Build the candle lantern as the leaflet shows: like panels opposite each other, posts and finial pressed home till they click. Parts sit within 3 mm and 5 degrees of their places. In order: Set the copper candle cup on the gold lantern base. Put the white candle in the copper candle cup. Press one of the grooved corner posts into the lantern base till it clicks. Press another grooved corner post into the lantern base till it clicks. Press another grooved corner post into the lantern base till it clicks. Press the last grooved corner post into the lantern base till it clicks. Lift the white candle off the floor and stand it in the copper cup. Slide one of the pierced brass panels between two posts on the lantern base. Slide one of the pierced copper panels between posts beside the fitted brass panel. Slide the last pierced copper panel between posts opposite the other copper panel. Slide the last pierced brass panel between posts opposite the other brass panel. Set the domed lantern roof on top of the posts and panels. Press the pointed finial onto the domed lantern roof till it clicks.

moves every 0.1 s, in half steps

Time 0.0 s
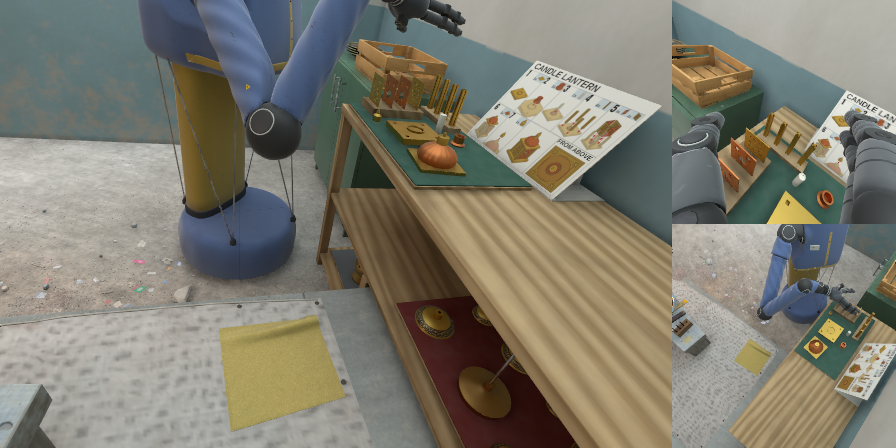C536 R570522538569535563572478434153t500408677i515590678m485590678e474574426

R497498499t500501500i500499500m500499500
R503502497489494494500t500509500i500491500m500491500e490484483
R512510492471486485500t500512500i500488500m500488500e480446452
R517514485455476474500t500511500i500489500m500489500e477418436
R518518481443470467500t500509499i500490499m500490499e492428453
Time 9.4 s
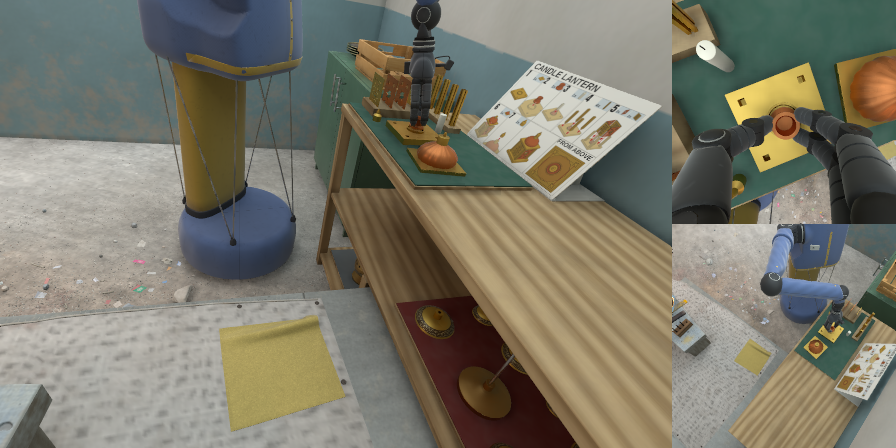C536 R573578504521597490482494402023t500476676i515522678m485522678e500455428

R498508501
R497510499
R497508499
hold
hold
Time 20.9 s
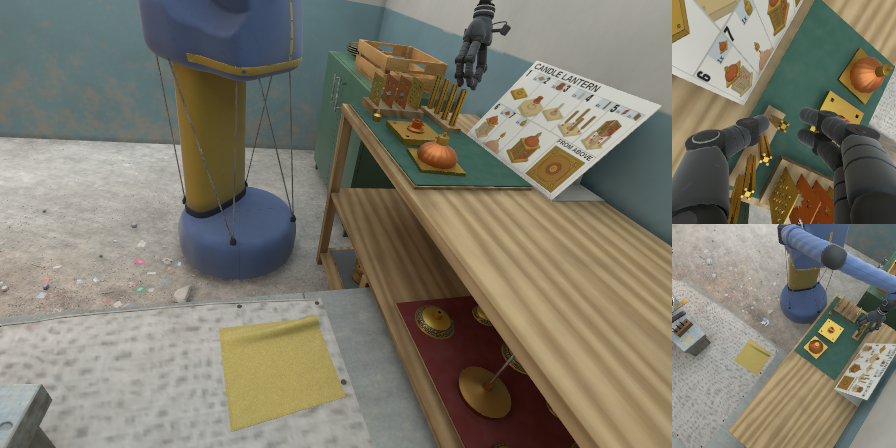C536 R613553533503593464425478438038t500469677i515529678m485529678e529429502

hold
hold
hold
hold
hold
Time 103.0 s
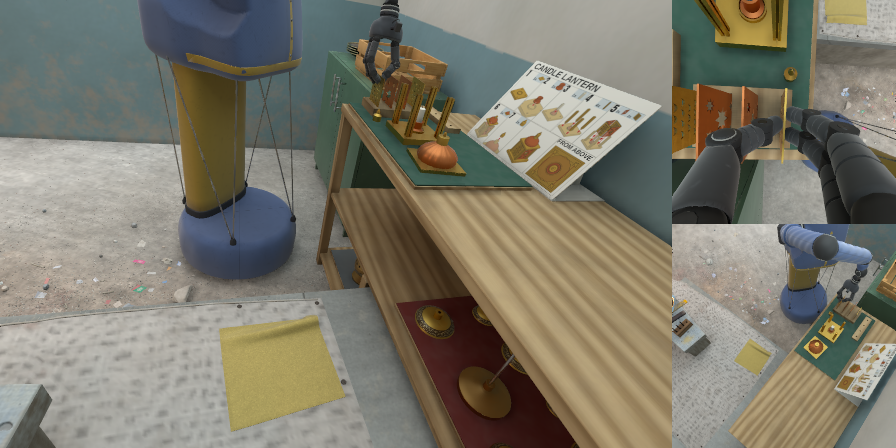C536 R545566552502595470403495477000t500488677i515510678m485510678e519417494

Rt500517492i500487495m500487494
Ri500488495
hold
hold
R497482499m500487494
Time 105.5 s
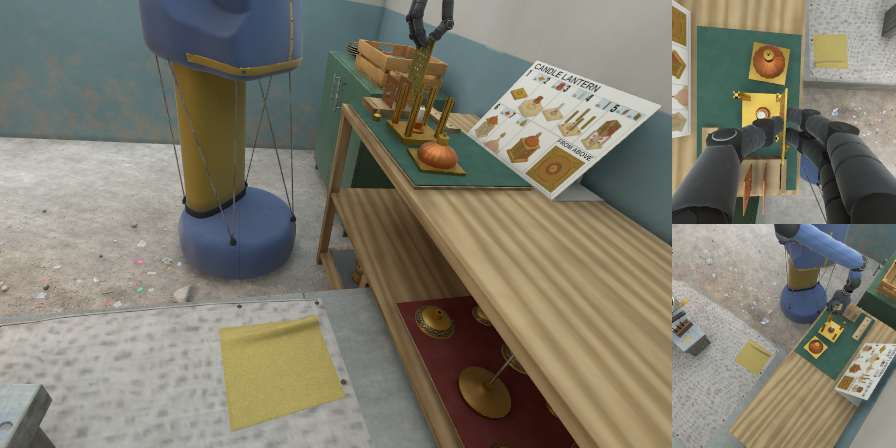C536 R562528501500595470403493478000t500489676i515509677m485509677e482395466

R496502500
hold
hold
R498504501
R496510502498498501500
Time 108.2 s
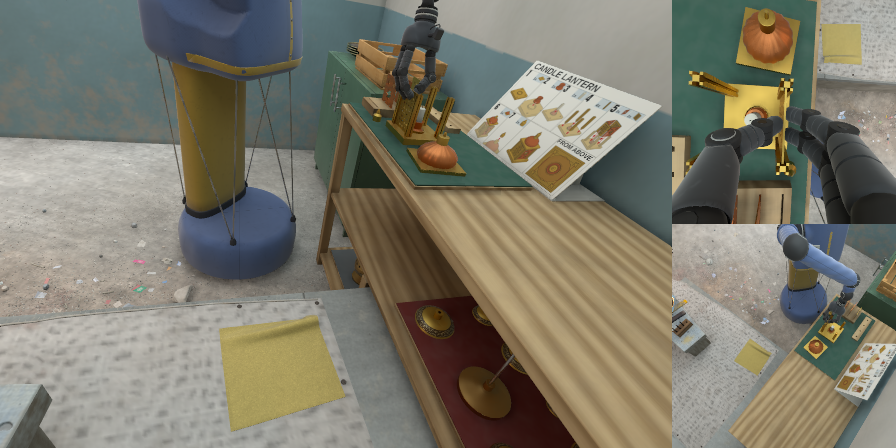C536 R561561501501595469403493476000t500488676i515510678m485509678e500411464

R495434516t500497499i500504499m500504499
R494430535t500493500i500508500m500509500e483466527
R491458565t500489500i500511500m500512500e506478546
R489492591500502500500i500510501e535498558
R489512605e552510565
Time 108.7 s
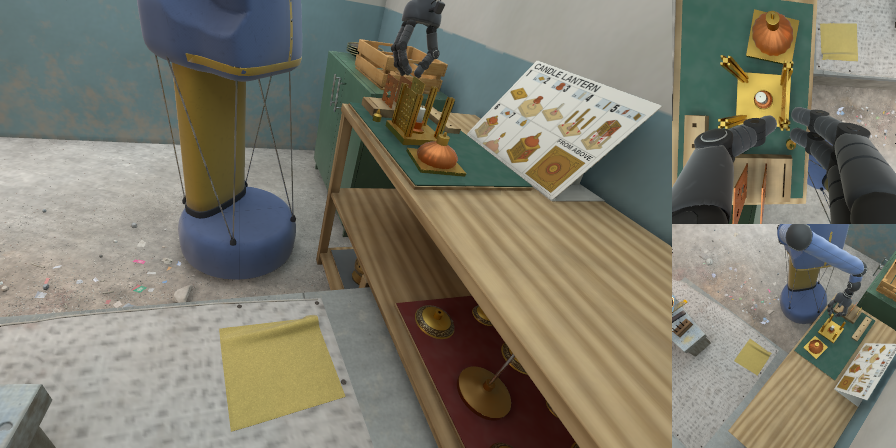C536 R560548514501595469403493477021t500477676i515521678m485521678e498404473

R489516605e553514567
R487516604501500497500e550516569
R489516603e547518568
R488514599e543520565
R489514591e539520561
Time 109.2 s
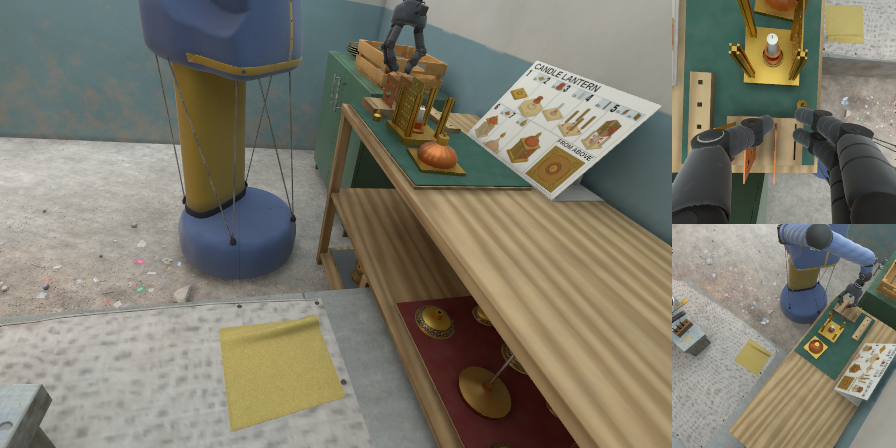C536 R558552543502595468403495477025t500475676i515523678m485523678e509406492

R491514573e533520550
R492516554e528520537
R494518528e524520519
R497516511502500499500
hold
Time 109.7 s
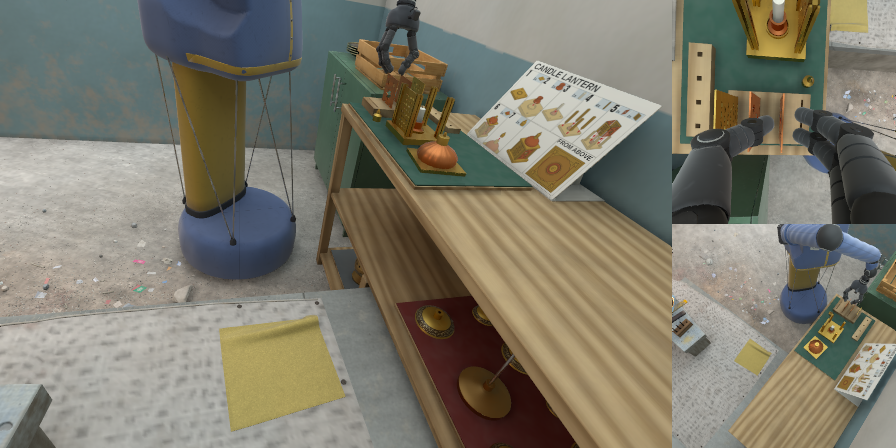C536 R557557555502595468403495477026t500475676i515523678m485523678e515410502

R497502499
hold
hold
R497510499t500503500i500496500m500497500
R497522499t500504500i500495500m500496500
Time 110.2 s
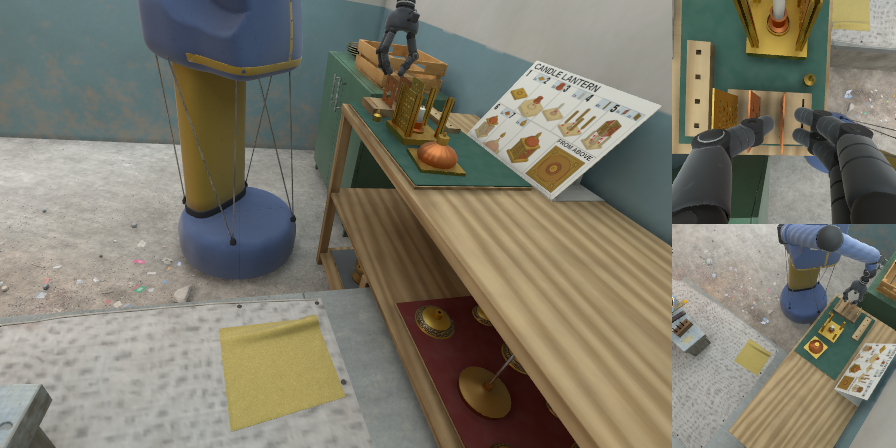C536 R557559555502595469403495477023t500477676i515522678m485522678e516411502

R497530499i500495500
R497530499t500504501i500495500m500496501
R497524499t500504501i500495500m500496501
R497516499t500504500i500495500m500495500
R497508499t500506500i500494500m500494500
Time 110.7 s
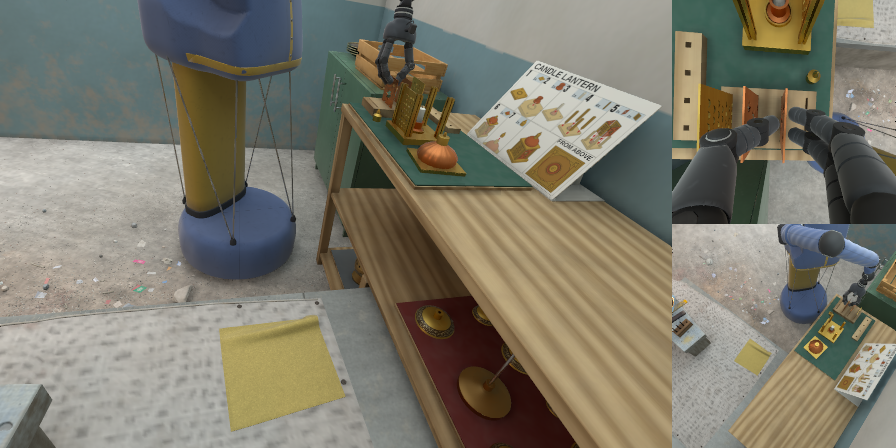C536 R557565555502595469403495477011t500482677i515515678m485517679e520416502

Rt500506500i500494500m500494500
Rt500505500i500494500m500494500
Rt500505500i500495500m500494500
Rt500503499i500497499m500497499
Rt500510495i500493496m500494496
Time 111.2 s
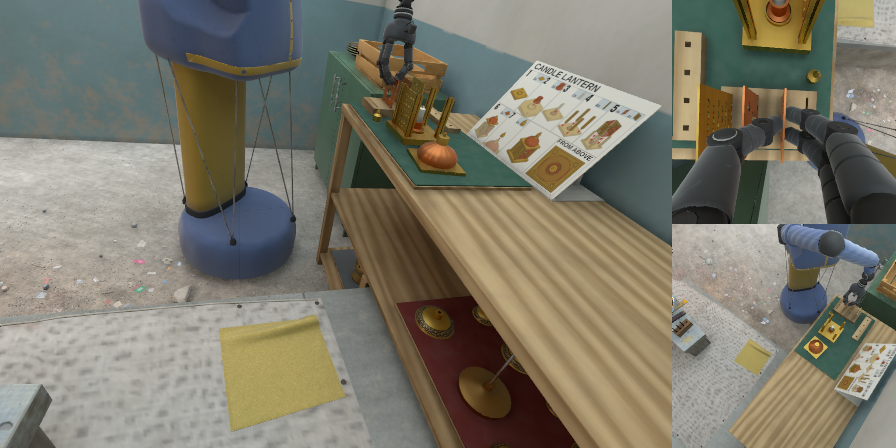C536 R557566555502595469403495477000t500488677i515509679m485510679e520416502

Rt500516492i500488494m500489494
Rt500517491i500487494m500488494
R497494499t500516492i500487494m500487495
R497480499
R497466499
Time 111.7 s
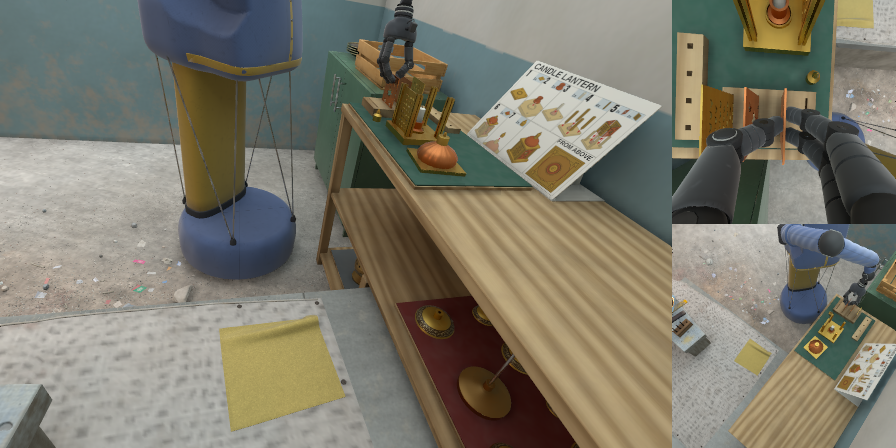C536 R557564555502595469403495477000t500490676i515509678m485509678e520415502

R497458499500496500500e480476501
R497452499501492502500e477470499
R496436500503482501500e466462486
R495426498504470503500e456458476
R497420495505464502500e448456471
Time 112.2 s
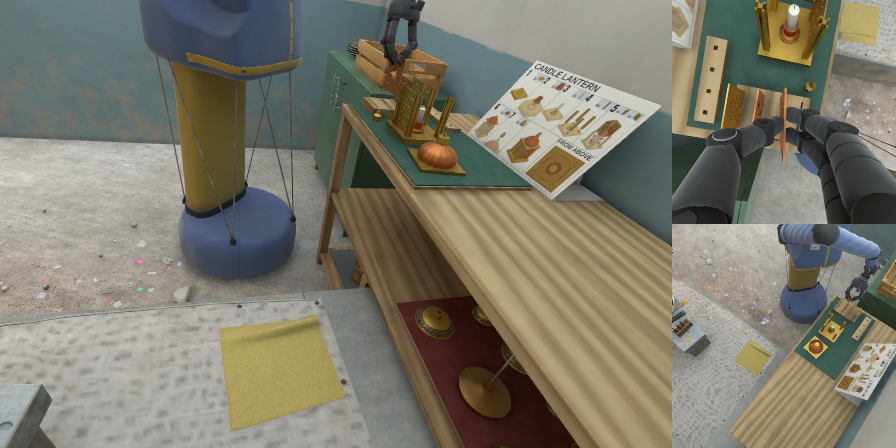C536 R557548555506596472408494460000t500490676i515509678m485509678e510405499

R499424489506464503500e446458465
R502434478505464504500
R506444465504464503500
R512456453502464499500
R513464443501462497500
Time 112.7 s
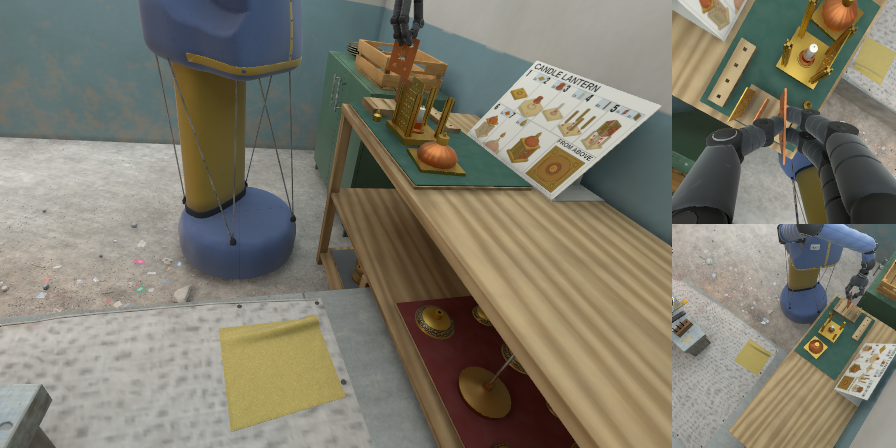C536 R559534548513597478425495434000t500490676i515509678m485509678e495395487

R516474435499462498500
R517480428499464498500
R518482427499464498500e461502439
R518482423499464498500e459504435
R520484422498464496500e460510433
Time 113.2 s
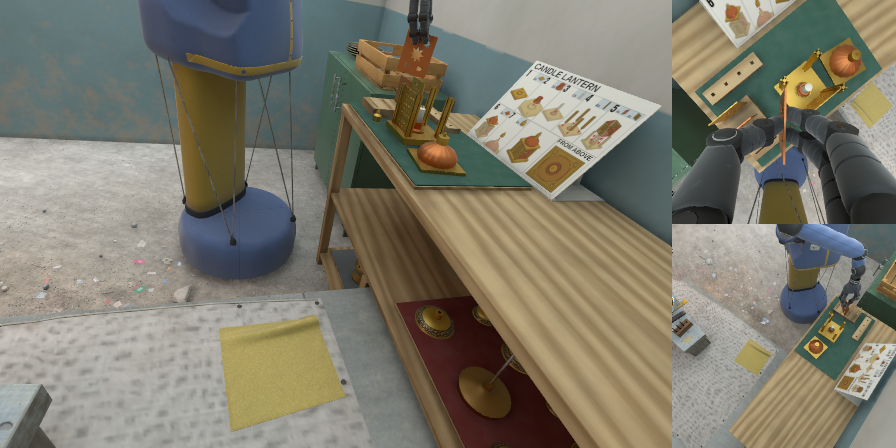C536 R566528527521596484455495411000t500490676i515509678m485509678e482393469

R519486420498464496500e459514431
R520484422501464497500e460518433
R520482422501462497500
R520484422498462496500
R518486423498464496500
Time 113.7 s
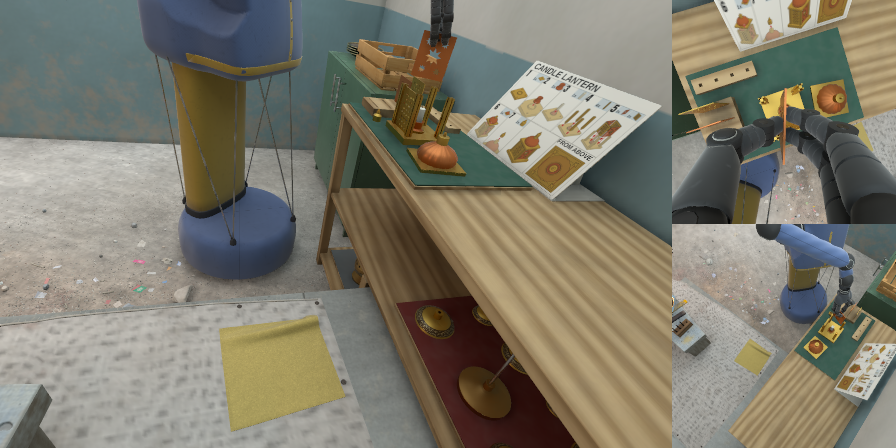C536 R571525508527596492486496401000t500490676i515509678m485509678e469397451

R519486424499464498500
R518490427499464498500e470524450
R513504443498468496500
R508518460497472495500e497542452
R502522478498482496500e509550452
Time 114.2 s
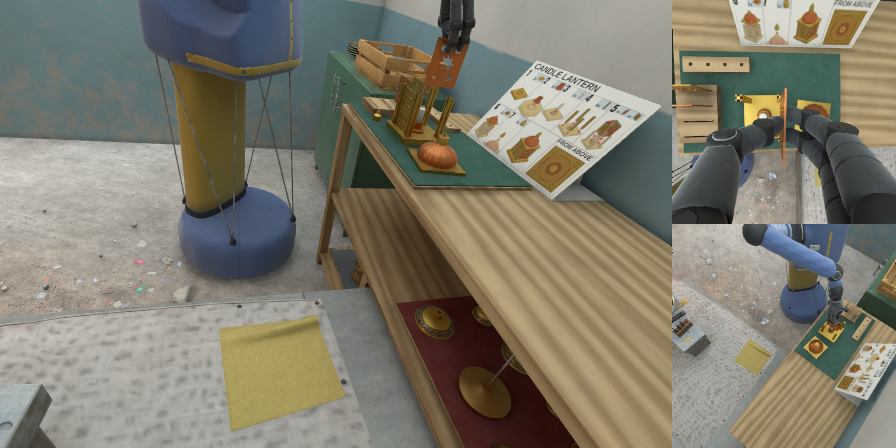C536 R577526491531595500519494402000t500490676i515509678m485509678e461404437

R500520491501490497500e515540468
Re512522485
R496500502
hold
hold
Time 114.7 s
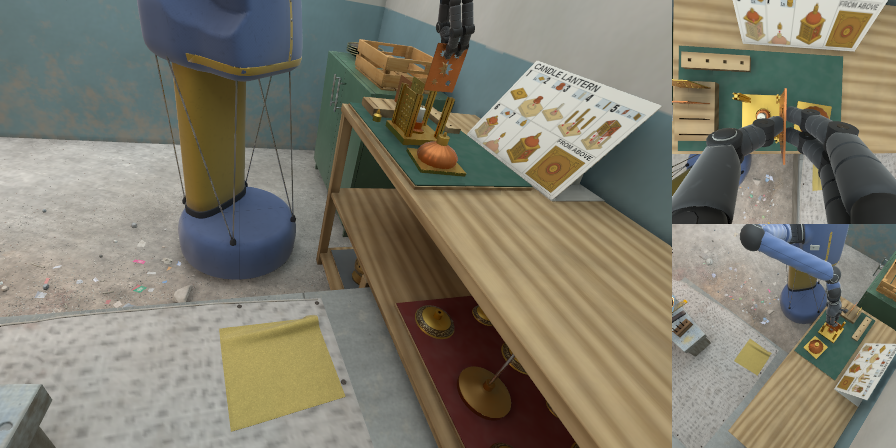C536 R577528491531595502521495402000t500490676i515509678m485509678e461409433

hold
hold
R496504500498500501500
R494510501
R495510503
R496508502
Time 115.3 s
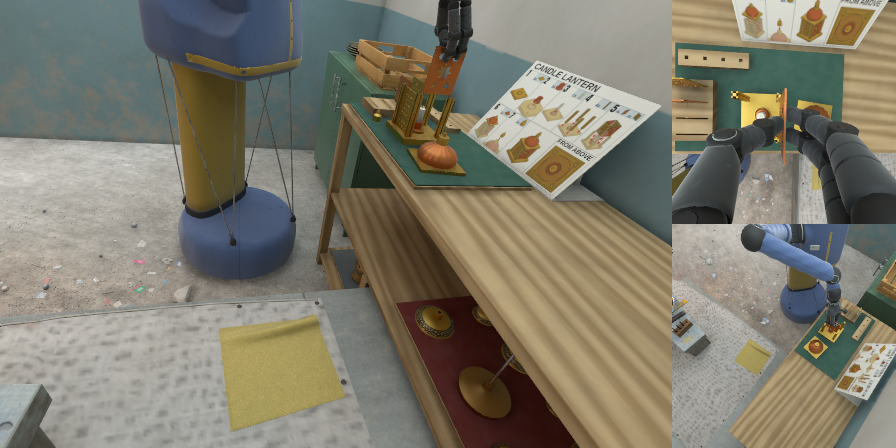C536 R576530491531595501521494403000t500490676i515509678m485509678e462409433

R497508499
R497514499
R496528500
R496546502
R497562499
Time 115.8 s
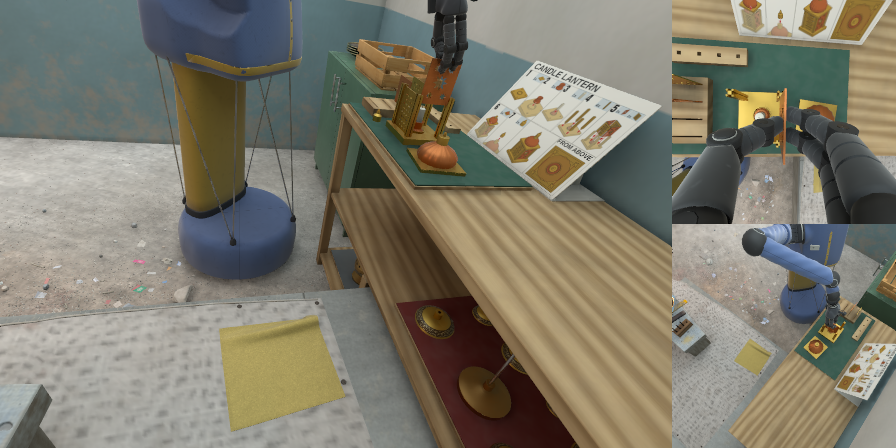C536 R576539491531595501521494403000t500490676i515509678m485509678e466412432

R497572499e542536494
R497574499
R496570502
R496560502
R498546501e529548482
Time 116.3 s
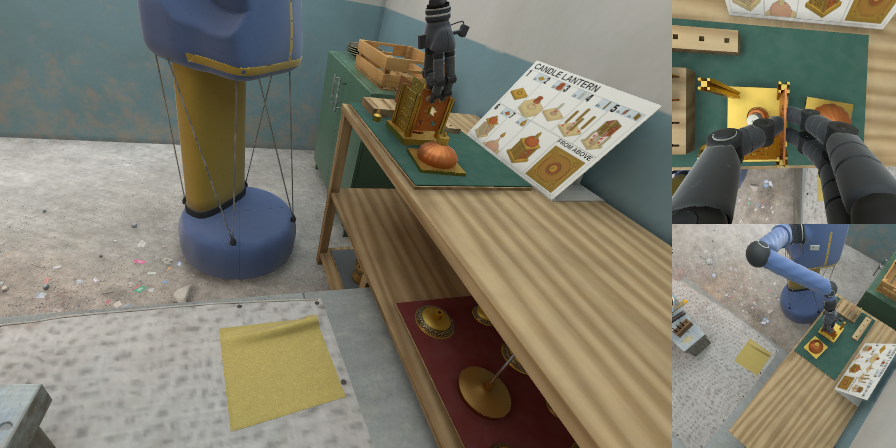C536 R576558491531595501521494403000t500490676i515509678m485509678e475422429

R497532499e523550479
R497520499e518542482
Re512528489
hold
hold
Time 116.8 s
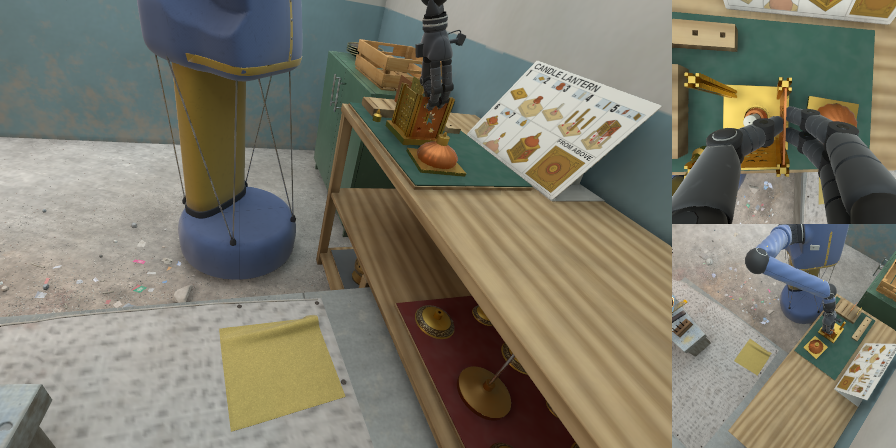C536 R576562491531595501521494403000t500490676i515509678m485509678e477429425

Rt500512495i500490496m500491496
R497494499t500504499i500496499m500497499
R497478499t500499500i500501500m500501500
R496458502500504500500t500498500i500502500m500502500
R497446506501516502500t500497499i500503499m500503499
R497448515502528504500t500497499i500504499m500504499
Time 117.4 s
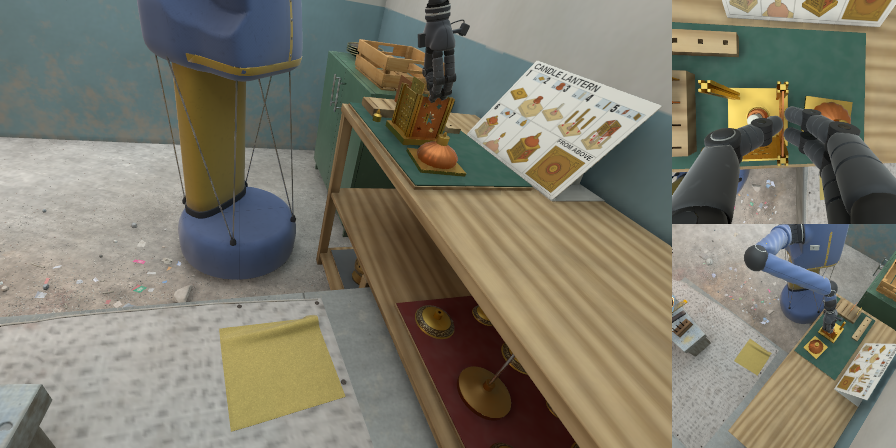C536 R576556491531595500519494402001t500487677i515510678m485511678e474425426

R494468535500534504500t500488500i500513500m500512500
R494486553499536503500e552476556
R493496565500538500500m500509501e560480563
R491498565500538500500
R490500566500538500500
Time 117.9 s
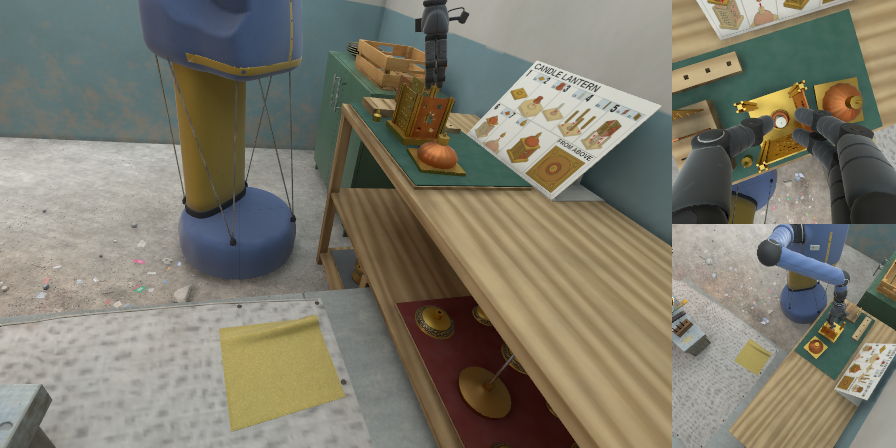C536 R575550505527596490482495402026t500475676i515523678m485523678e485418441

R490500566500536500500
R490500566498536501500
R491500565500536500500
R491500565500538500500e555496575
R491500565500538500500e554496578
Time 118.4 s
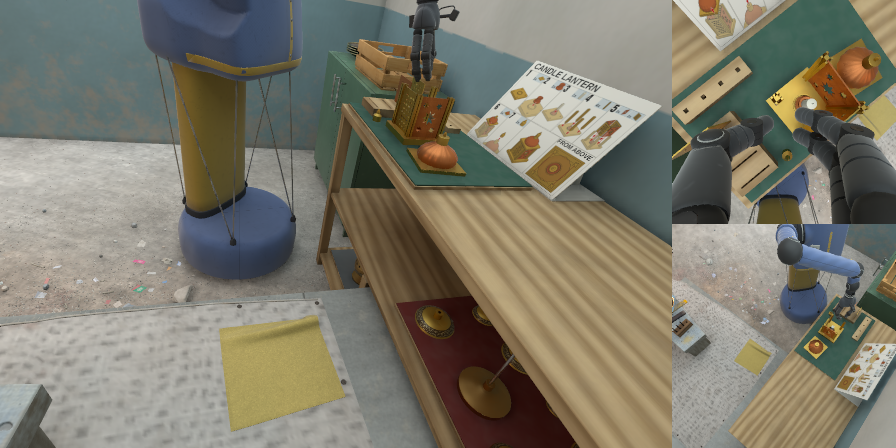C536 R573551522522596481449495414026t500475676i515523678m485523678e500415460

R491500565500536500500
R490500564500536500500
R490500564500538500500
R490500564500536500500e542506575
R490500566500536500500e529486591
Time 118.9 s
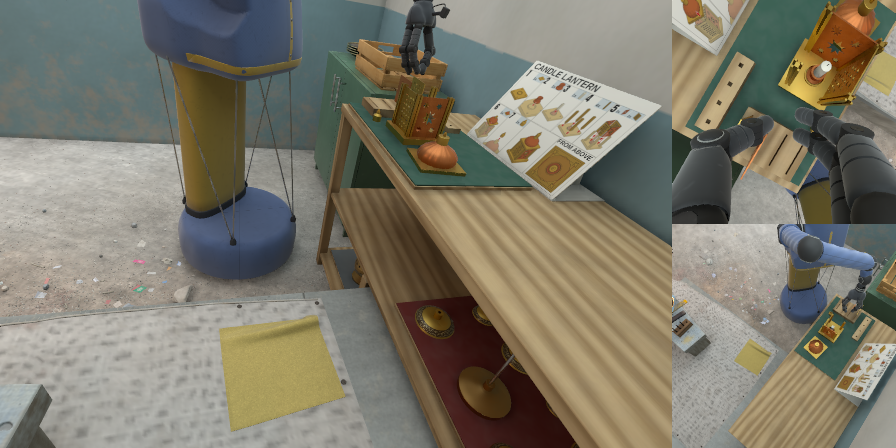C536 R571551540514596474423494437026t500475676i515523678m485523678e511414479

R490500566500538500500e526484593
R492500563500538500500e531504576
R492506558500536500500e534522557
R494518544500532500500e538532546
R496528531499528498500e537534537
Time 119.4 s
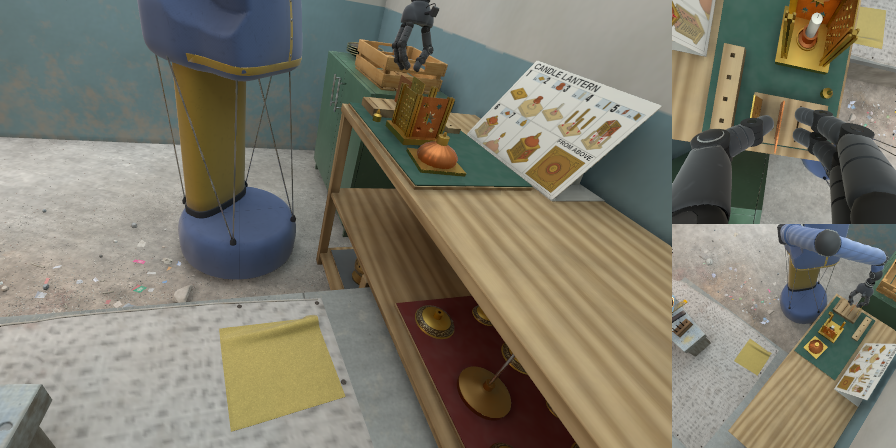C536 R569553556505595470406494466026t500475676i515523678m485523678e519415499

R495526516499520498500
R497518506499512498500
R496510500
hold
R497498499500500500500
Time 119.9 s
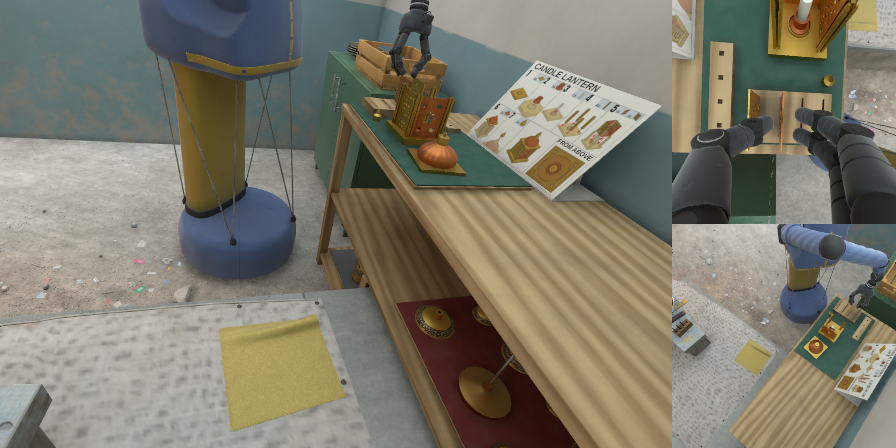C536 R569558559502595469403495477026t500475676i515523678m485523678e522419502

hold
R497500499t500504500i500496500m500496500
R499510498t500505500i500495500m500495500
R499520498m500495500
R499526498t500505500i500495500m500495500
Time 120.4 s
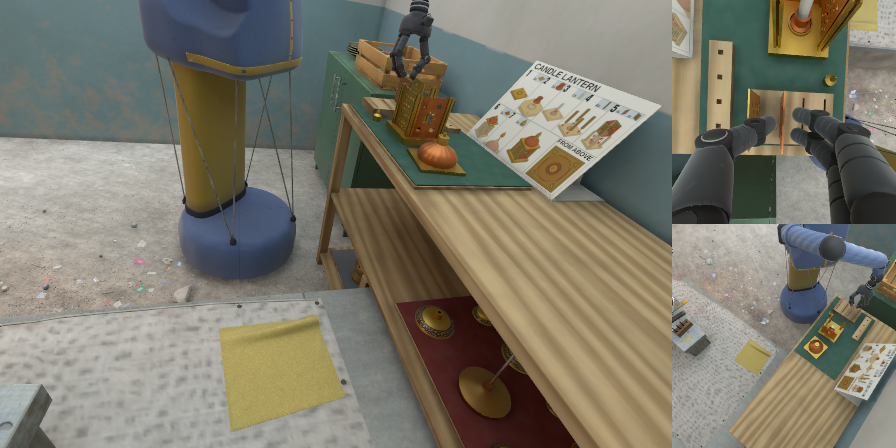C536 R569559559502595469403495477019t500479676i515520678m485520678e524420502

R498528496t500505500i500495500m500495500
R499524498i500495500m500495500
R497516499t500505500i500495500m500494500
R497508499t500505500i500495500m500494500
Ri500495500m500494500
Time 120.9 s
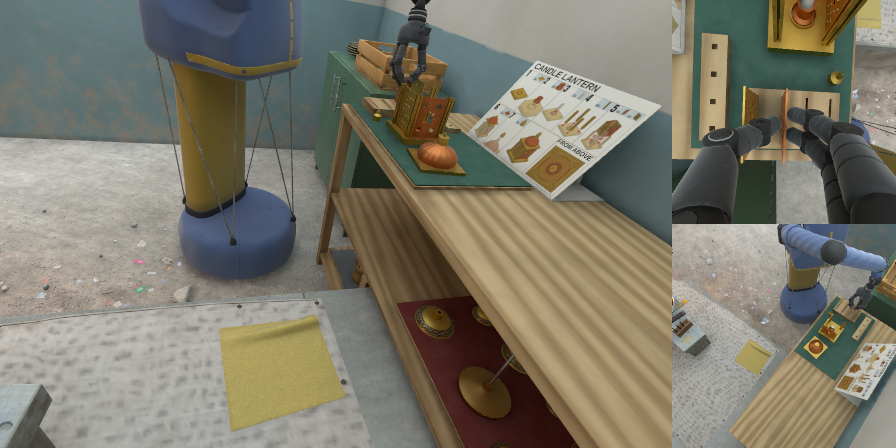C536 R569566558502595469403495477004t500486676i515513678m485512678e526424502

R497498499t500505500i500495500m500495500
Rt500501500i500499500m500499499
Rt500506497i500496498m500495497
Rt500512494i500491496m500490495
Rt500517492i500488494m500486494
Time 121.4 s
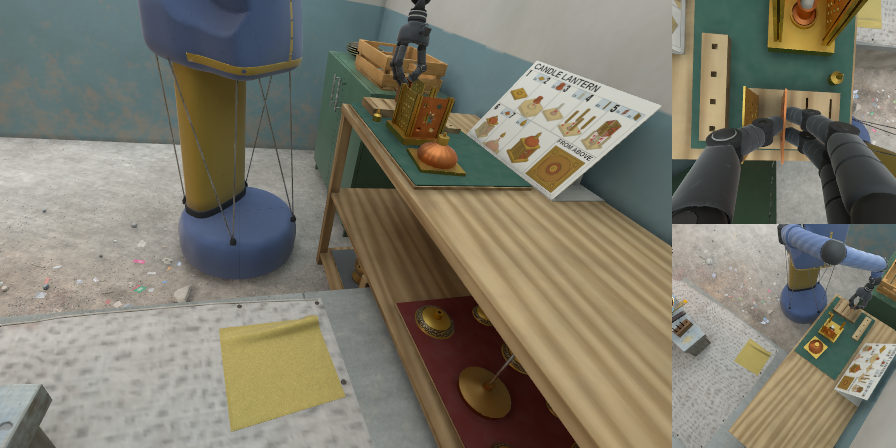C536 R569566558502595469403495477000t500489676i515510678m485509678e526424502

hold
Rt500516492i500488494
hold
Ri500488495
R496496502
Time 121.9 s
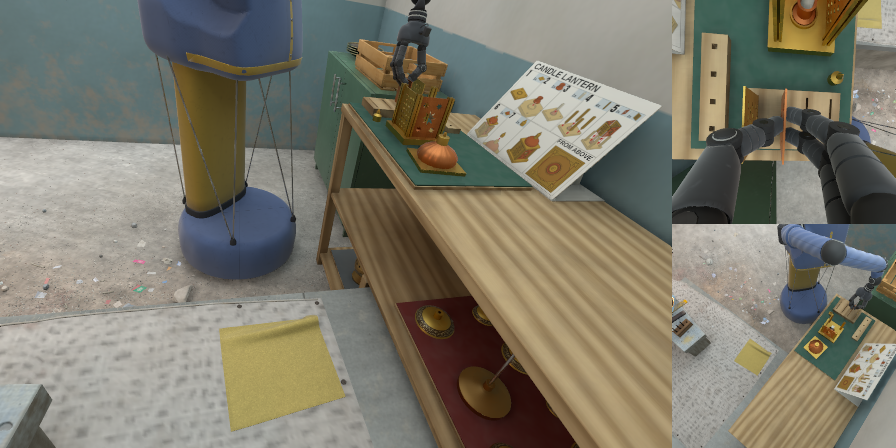C536 R569566558502595469403495477000t500490676i515509677m485509678e526424502

hold
R497496499
hold
hold
R497480499
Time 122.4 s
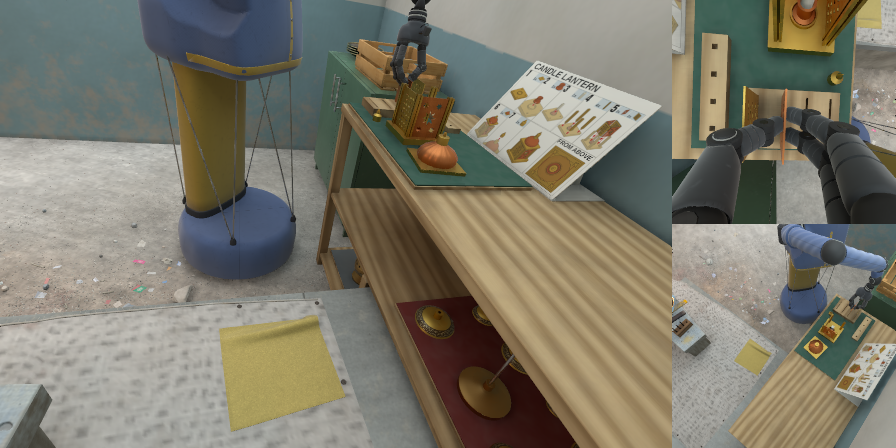C536 R569565558502595469403495477000t500490676i515509678m485509678e526424502

R497464499
R496454500500494500500
R496450500501486502500e478470498
R497448495504476503500e470466486
R497446490506466503500e465466473
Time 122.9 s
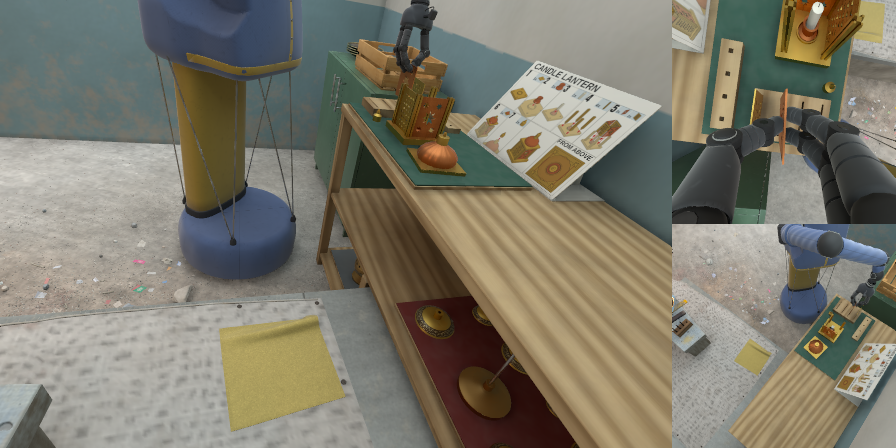C536 R569553558505596471407494464000t500490676i515509678m485509678e520416500

R498450479504462503500
R498456470503462501500
R496464462502462499500
R497466456502462499500
R497466452500462500500
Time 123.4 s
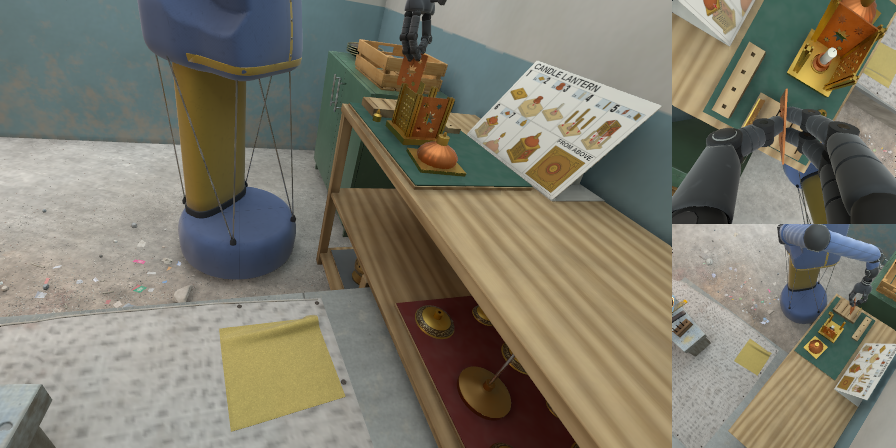C536 R569543548514596476426494433000t500490676i515509678m485509678e508407488

R497468452499462498500
R498468454499462498500e457484448
R497466452500462500500e453486445
R499466451502462499500e453490441
R496468450501462497500
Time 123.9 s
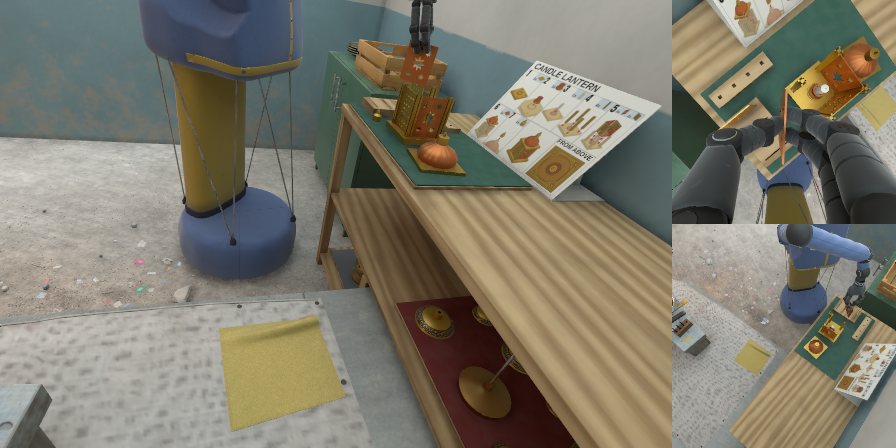C536 R570535536523596483455495411000t500490676i515509678m485509678e494401472

R497468452499462498500
R497468452500462500500
R499468451500462500500
R498468449501462497500
R499468451501462497500
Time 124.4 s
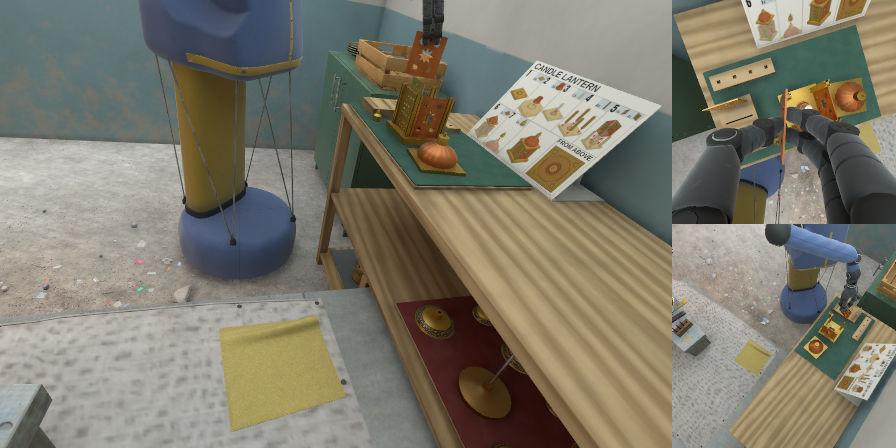C536 R570527523528596493490495401000t500490676i515509678m485509678e479400455

R498474454499462498500e455510449
R498490462499462498500e468514456
R497506472499464498500e482522457
R498516483499474498500e495524469
R497518490498486496500e504520482
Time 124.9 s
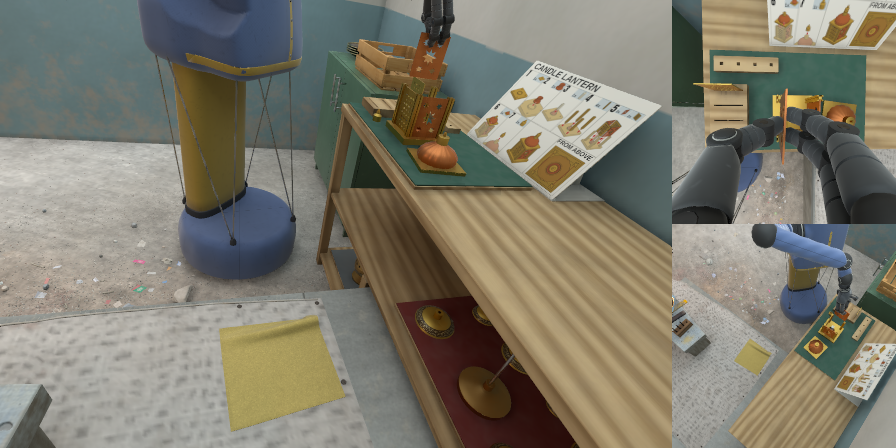C536 R571527515531595501520494402000t500490676i515509678m485509678e470404444

R496508497501494497500e508514489
hold
R496498500500500500500
hold
hold
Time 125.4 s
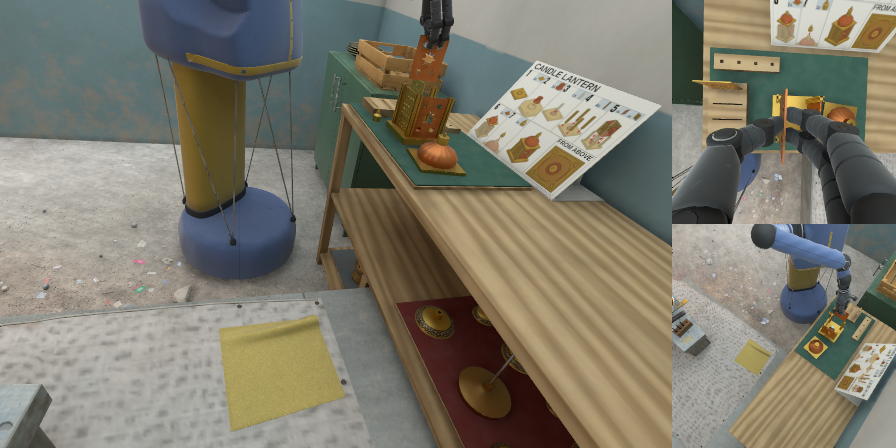C536 R571528515531595501521494402000t500490676i515509678m485509678e470404442

hold
R496504500500498500500
R496510500
R496510500500498500500
R496508500500498500500
R496508500
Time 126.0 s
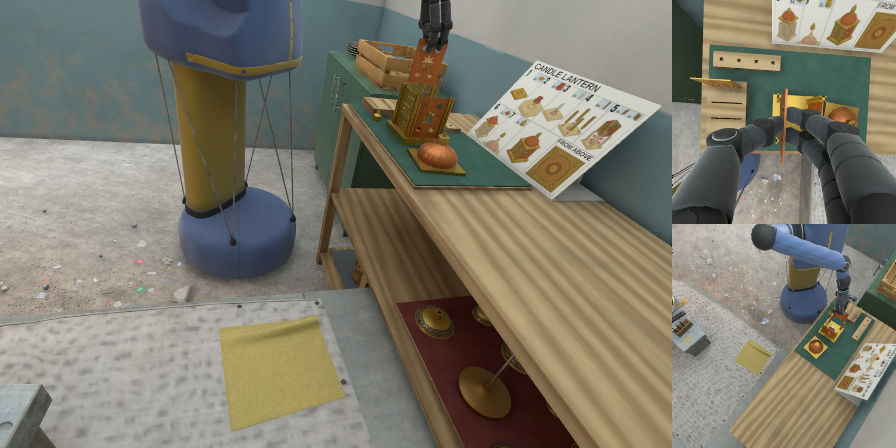C536 R570530515531595502523494403000t500490676i515509678m485509678e471406442

R496514500
R496528500
R497546499
R497562499e539534497
R497572499e544538497
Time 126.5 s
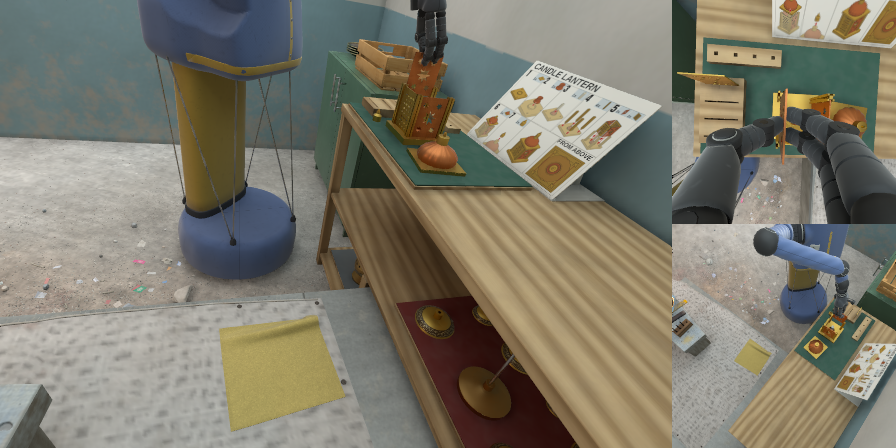C536 R570541515531595502523494403000t500490676i515509678m485509678e477410441

R497574499e545542495
R496570500
R496560500
R497546499
R497530499
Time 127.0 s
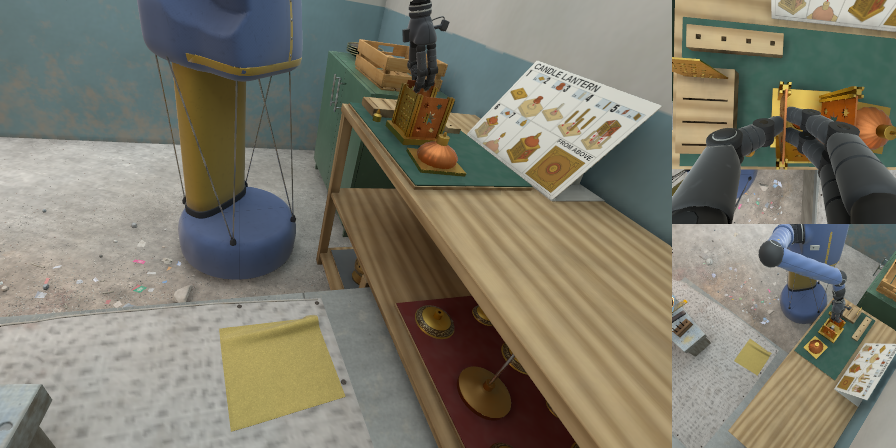C536 R570559515531595502523494403000t500490676i515509678m485509678e486420440

R497518499499500498500
R496508500
hold
hold
hold
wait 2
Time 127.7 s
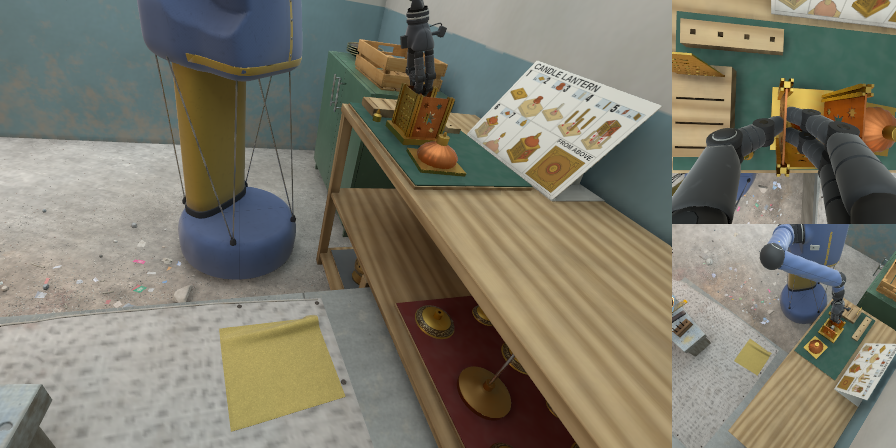C536 R570562516531595501523494403000t500490676i515509678m485509678e488421440

R496500497
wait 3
Rt500508497i500494498m500493498
R497494499t500499500i500499500m500499500
R497478499t500498500i500501500m500501500
R498462501500502500500t500498500i500503500m500503500
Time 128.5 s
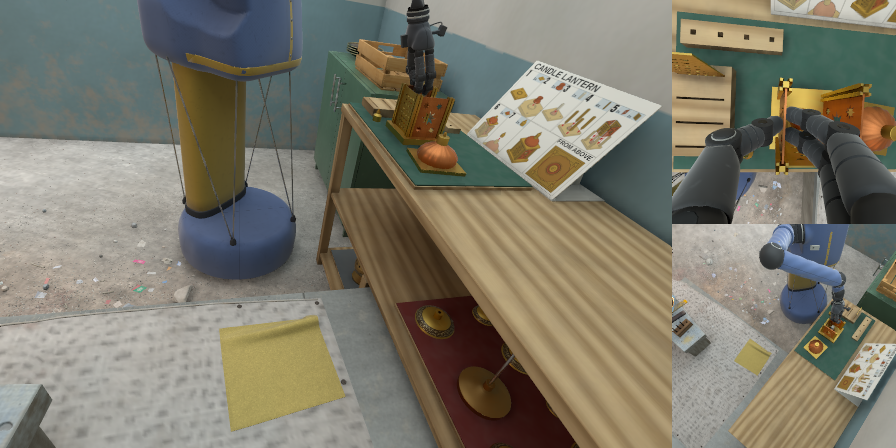C536 R570560515531595501523494403000t500487677i515510678m485510678e487421439

R499452503501514502500t500498499i500504499m500504499e490474516
R499452507502526504500t500492500i500508500m500509500e501472527
R502464517502534504500t500489500i500511500m500512500e518478538
R505480527502536504500
R507494539499536503500i500506500
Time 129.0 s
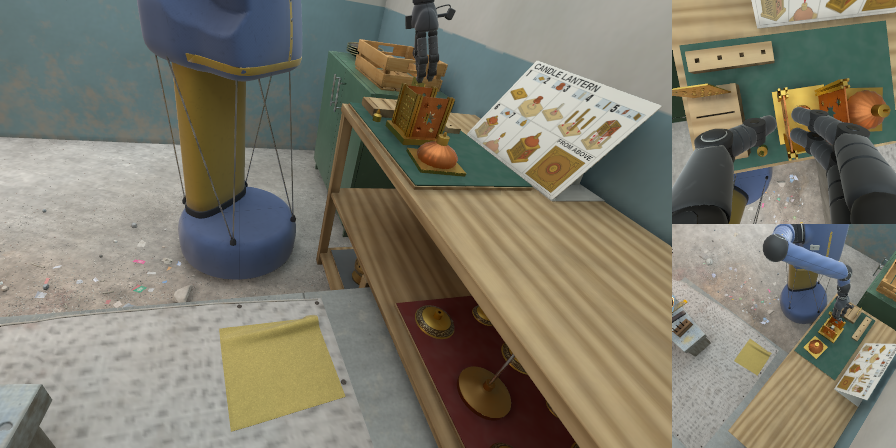C536 R571550519528596496500496400021t500477676i515520678m485521678e487413447

R508498545498538501500t500498500
R509500547499538498500
R506500546499538498500
R506500546500536500500e551498571
R509500547498536501500
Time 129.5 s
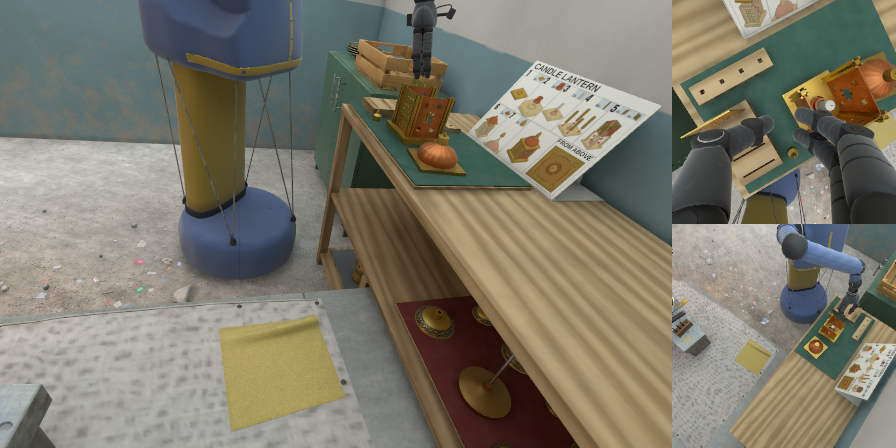C536 R574550531525596486465495407026t500475676i515523678m485523678e500411465

R509498547497536499500
R509500547499538498500
R508500545499538498500
R508500545500536500500
R508500545500536500500
